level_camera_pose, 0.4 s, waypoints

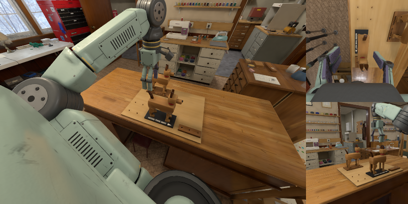R -5 269 407, 0 100 0, 38 0 92, 90. Base. Head 34 45. Camera 581, 0 71 71, 100 0 0
R499567352500600500538500592090 B500500500 E500500

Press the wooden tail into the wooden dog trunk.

done
